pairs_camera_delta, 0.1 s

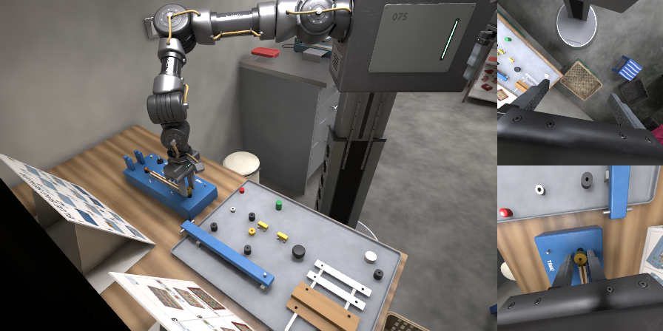R -192 74 901, 3 77 63, -51 56 -66, 27. L 541 -200 613, 2 77 64, 100 1 -5, 110. Camera 714, -2 -77 -64

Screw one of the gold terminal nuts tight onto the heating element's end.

R: position x=+0 y=+0 z=+0 rotation rx=-0.1 ry=-3.6 rz=-3.0 | L: position x=+0 y=+0 z=+0 rotation rx=+0.0 ry=-0.1 rz=+0.0
